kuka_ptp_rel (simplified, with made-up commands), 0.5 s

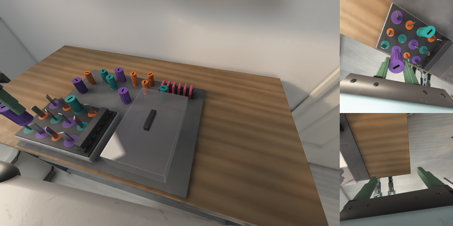R joints 14 133 42 112 133 -88 44, 411 -282 1083, 0 0 -100, 0 -100 0, 110. L joints 151 93 -99 123 -80 107 -139, 353 458 948, 0 0 -100, 17 -99 0, 37. Torso joints 326. Base. Head 11 52. Camera 213 15 1219, 60 12 -79, 20 -98 0

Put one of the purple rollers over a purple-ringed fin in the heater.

L: PTP_REL {A1 -4.81, A2 1.85, A3 -2.72, A4 1.77, A5 -4.43, A6 -6.15, A7 -0.93}
L: GRIP(0.3)
